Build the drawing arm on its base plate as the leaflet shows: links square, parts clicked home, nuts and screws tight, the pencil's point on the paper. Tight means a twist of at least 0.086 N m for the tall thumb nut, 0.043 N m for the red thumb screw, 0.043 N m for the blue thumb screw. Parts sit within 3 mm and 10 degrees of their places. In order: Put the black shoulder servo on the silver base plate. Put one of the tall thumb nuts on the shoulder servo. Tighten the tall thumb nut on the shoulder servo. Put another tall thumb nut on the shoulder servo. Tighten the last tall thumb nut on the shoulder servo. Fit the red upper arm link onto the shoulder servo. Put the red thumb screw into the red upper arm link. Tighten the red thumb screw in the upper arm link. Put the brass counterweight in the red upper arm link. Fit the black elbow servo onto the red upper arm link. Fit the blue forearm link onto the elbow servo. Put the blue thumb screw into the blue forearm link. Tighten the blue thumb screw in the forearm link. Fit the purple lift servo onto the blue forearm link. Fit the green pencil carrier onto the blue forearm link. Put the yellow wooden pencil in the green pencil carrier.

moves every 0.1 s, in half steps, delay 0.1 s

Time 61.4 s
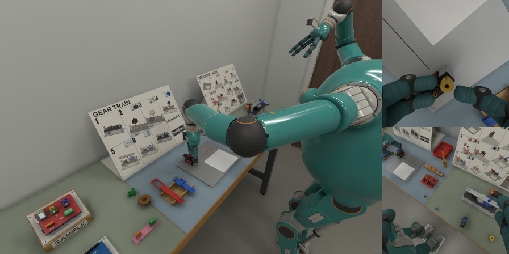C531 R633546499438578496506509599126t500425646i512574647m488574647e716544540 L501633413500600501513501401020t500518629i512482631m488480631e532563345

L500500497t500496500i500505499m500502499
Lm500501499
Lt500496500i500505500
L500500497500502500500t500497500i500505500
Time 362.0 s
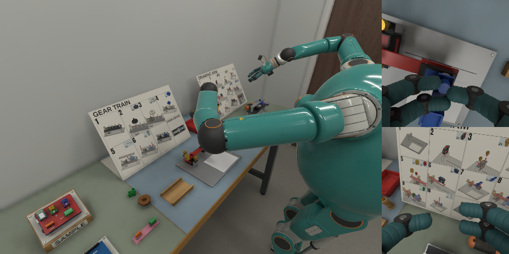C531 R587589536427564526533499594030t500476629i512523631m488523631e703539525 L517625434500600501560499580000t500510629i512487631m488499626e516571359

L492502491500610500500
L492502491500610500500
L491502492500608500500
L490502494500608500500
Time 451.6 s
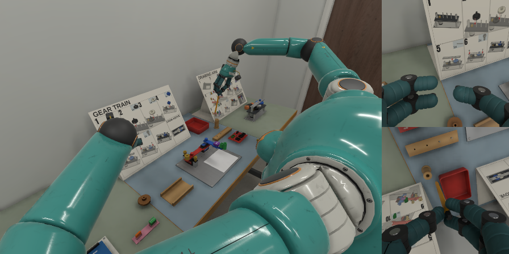C531 R537589489464593507426476437000t500492645i512508647m488505645e627536463 L445588370466564569590500545017t500518629i512483631m488484630e468553256

R499450391524450524500e566484476
R495454387516448512500e534480482
R495460384510448501500
R495472381510448495500
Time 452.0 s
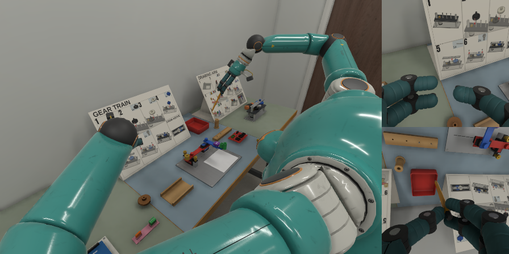C531 R536577461448586503463481409000t500492645i512508647m488505645e641531458 L445588370466564569589500545017t500518629i512483631m488484630e468554256

R493482380507448492500
R492496379502448483500
R492504381498448469500
R490510393496452459500
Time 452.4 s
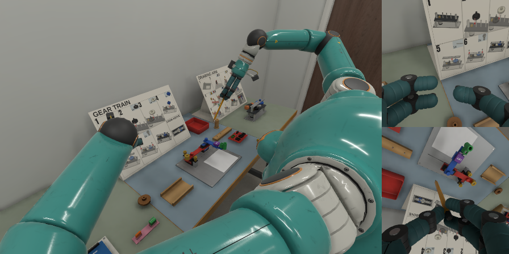C531 R535576438458590489495486401000t500492645i512508647m488505645e635529459 L445588370466564569589500545017t500518629i512483631m488484630e468553256

R489512406496460456500
R492520427496470465500
R495522451497480476500e431492493
R498514477498490487500
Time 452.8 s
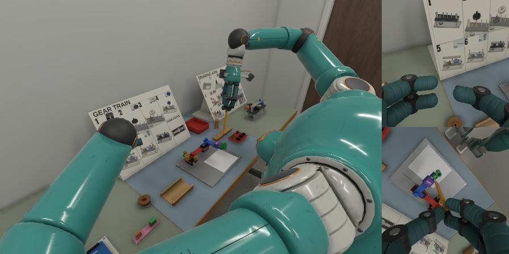C531 R534579419490597479517481403000t500492645i512508647m488505645e611527460 L445588370466564568589500545017t500518629i512483631m488484630e468554256

R500504494
hold
hold
hold
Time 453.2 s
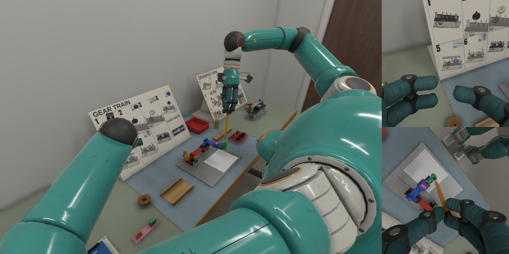C531 R534580417493597478519480404000t500492645i512508647m488505645e607526460 L445588370466564569589500545017t500518629i512483631m488484630e468554256

hold
R500502500
R502508501
R502512501501500498500
R500512500
R500510500501500498500
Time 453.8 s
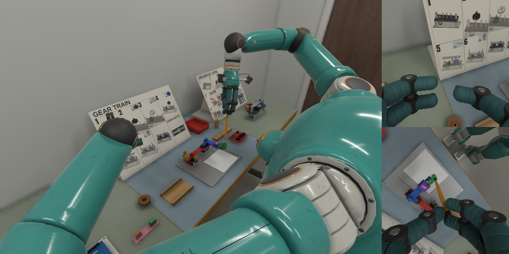C531 R535582417494598479519480404000t500492645i512508647m488505645e607527460 L445588370466564569589500545017t500518629i512483631m488484630e468553256

R499510502
R499510502
R500512500
R500512500
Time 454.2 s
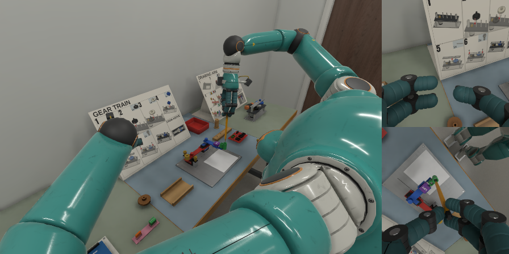C531 R534584418494598479519481404000t500492645i512508647m488505645e606527460 L445588370466564569589500545017t500518629i512483631m488484630e468553256

R502512501
R502510501
R500510500
R500508500
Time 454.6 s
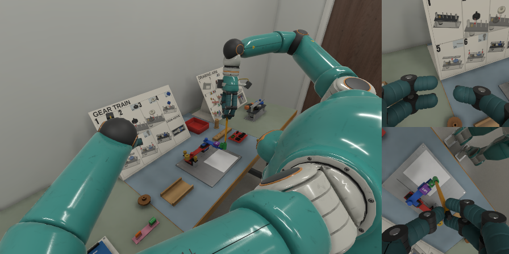C531 R535587418494598479519481404000t500492645i512508647m488505645e606528461 L445588370466564569589500545017t500518629i512483631m488484630e468553256

hold
R500502500
hold
hold
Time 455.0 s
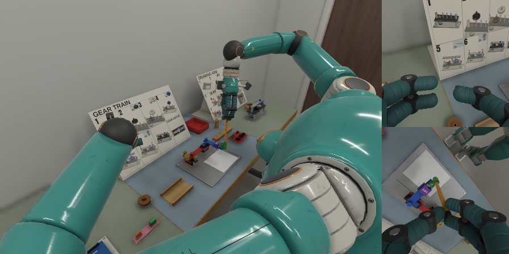C531 R535588418494598479519481404000t500492645i512508647m488505645e606529461 L445588370466564569589500545017t500518629i512483631m488484630e468553256

R500518500
R501536498
R501546498
R500546500
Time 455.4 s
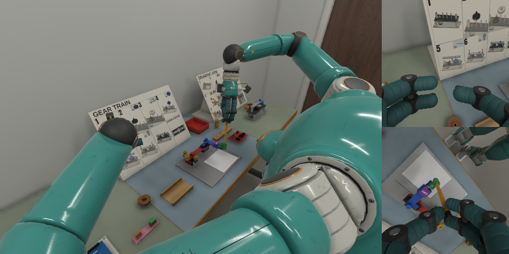C531 R535592418494598479519481404000t500492645i512508647m488505645e606530461 L445588370466564569589500545017t500518629i512483631m488484630e468553256

R500546500
R500546500
R500546500
R500546500
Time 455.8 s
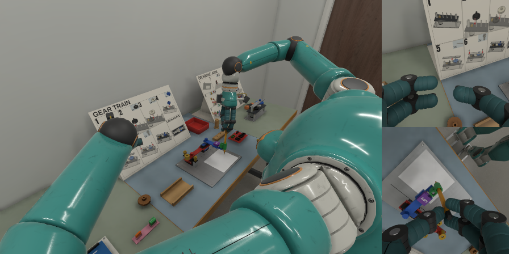C531 R535602417494598479519480404000t500492645i512508647m488505645e605535462 L445588370466564569589500545017t500518629i512483631m488484630e468553256

R501542498500500497500
R501532498
R500516500
hold
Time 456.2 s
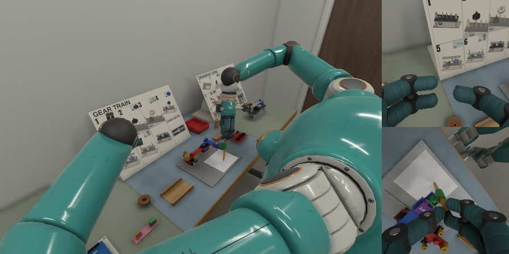C531 R535611417496598479519480404000t500492645i512508647m488505645e603539463 L445588370466564569589500545017t500518629i512483631m488484630e468553256

R502502501
hold
Rt500502499i500496498
Rt500501500i500498500
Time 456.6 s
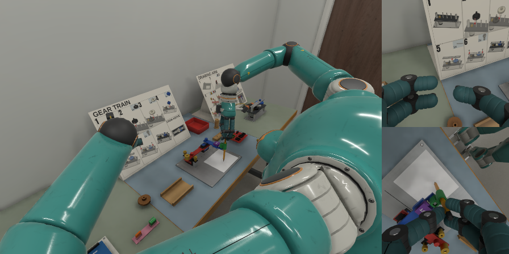C531 R535611417495598479519480404000t500492645i512509647m488505645e603539463 L445588370466564569589500545017t500518629i512483631m488484630e468553256

Rt500499500i500501500m500501500
Rt500497500i500502500m500503500
Rt500496500i500503500m500504500
Rt500495500i500504500m500505500
Rt500492500i500508500m500509501
Rm500509501
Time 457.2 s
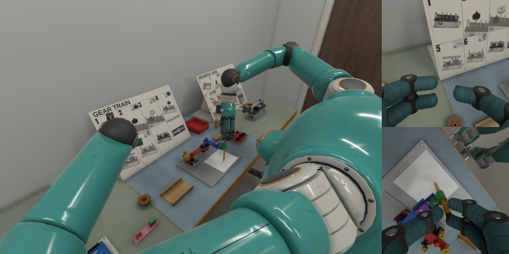C531 R535611417496598479519480404005t500488645i512511647m488508645e603539463 L445588370466564569589500545017t500518629i512483631m488484630e468553256

Rt500495500m500507501
Rm500504501
hold
hold
hold
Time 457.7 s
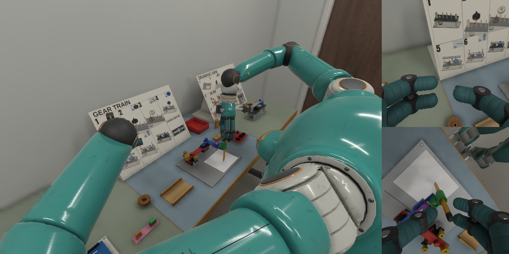C531 R535611417496598479519480404020t500481645i512518647m488517647e603539463 L445588370466564569589500545017t500518629i512483631m488484630e468553256

hold
R500470500t500492500i500508499m500509500e504480495
R497448503502496501500t500483500i500516499m500517500e507470492
R487468521509472502500t500481500i500519500m500519500
R476504540516446500500
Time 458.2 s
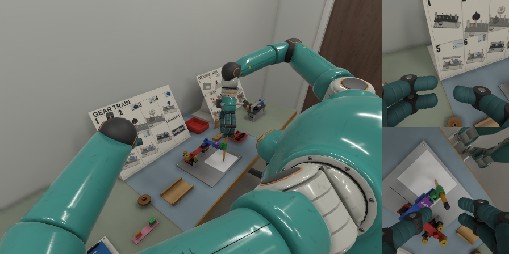C531 R534604419496598481528483405046t500467645i512531647m488531647e603536462 L445588370466564569590500545017t500518629i512483631m488484630e468553255

R471516554520436499500
R473506561523434498500
R477492563524434500500
R482482564526434501500
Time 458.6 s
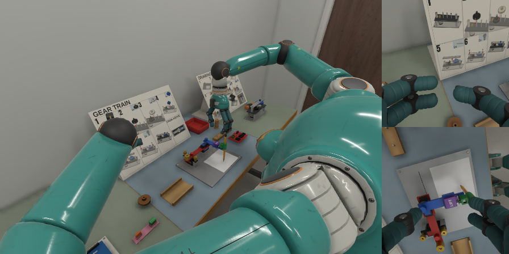C531 R529606431502600494565494424059t500461645i512538647m488537647e597537462 L445588370466564569589500545017t500518629i512483631m488484630e468553256

R482474564527436502500
R482468566527436502500e504478495
R481462568529436504500
R482458566529436506500
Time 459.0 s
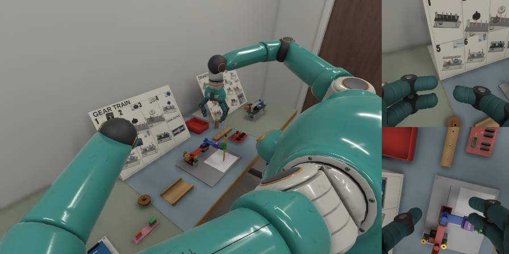C531 R524599448497599517595508471060t500461645i512538647m488537647e597534461 L445588370466564569589500545017t500518629i512483631m488484630e468554256

R482456566530438508500
R482458566530438508500
R482462564529438509500
R484466561529438512500
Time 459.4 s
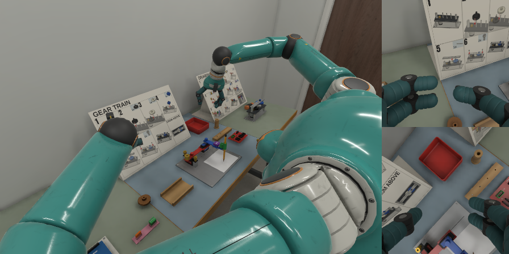C531 R519590463479592532597516520060t500461645i512538647m488538647e605532462 L445588370466564569590500545017t500518629i512483631m488484630e468553256

R490474555531438513500
R495480549531438513500
R505488536531438513500e575506502
R516496524529438515500
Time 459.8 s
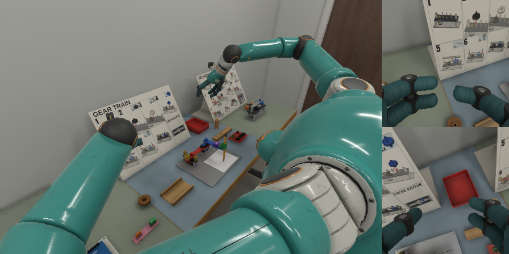C531 R518585473453581536575515565060t500461645i512538647m488538647e619534463 L445588370466564569590500545017t500518629i512483631m488484630e468553256

R530506505531440516500
R545514488531444516500
R549516477526454512500
R545516473519466509500
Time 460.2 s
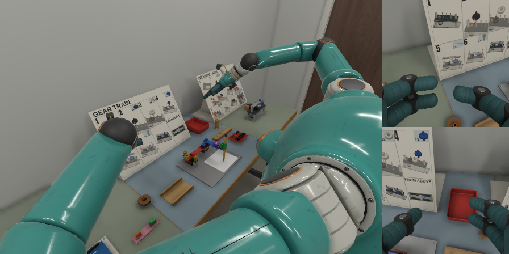C531 R524587472433568529544505590060t500461645i512538647m488538647e635536461 L445588370466564569590500545017t500518629i512483631m488484630e468553256

R526510483510482504500
R508504494
hold
hold
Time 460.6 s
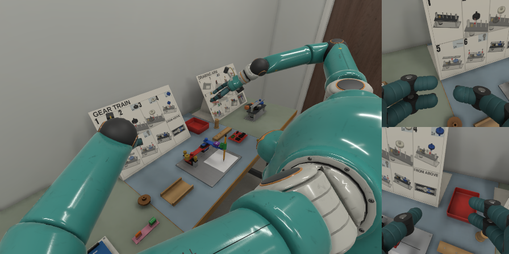C531 R529588469428565525533500594060t500461645i512538647m488538647e645537458 L445588370466564569589500545017t500518629i512483631m488484630e468553256

hold
hold
hold
hold
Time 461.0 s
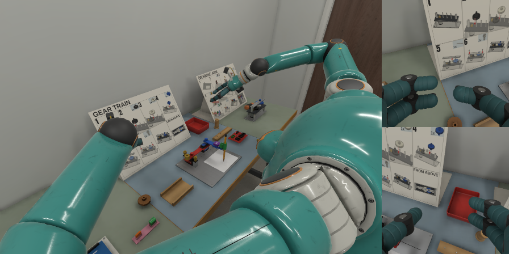C531 R529588469428565525533500594060t500461645i512538647m488538647e644537458 L445588370466564569589500545017t500518629i512483631m488484630e468553256

hold
hold
hold
hold
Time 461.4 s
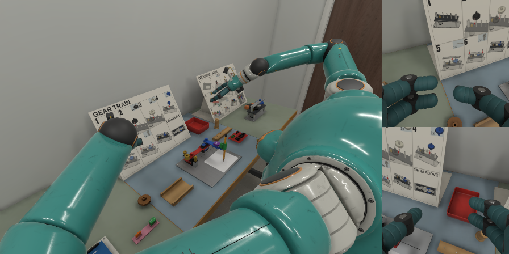C531 R529588469428565525533500594060t500461645i512538647m488538647e644537458 L445588370466564569590500545017t500518629i512483631m488484630e468553256

done
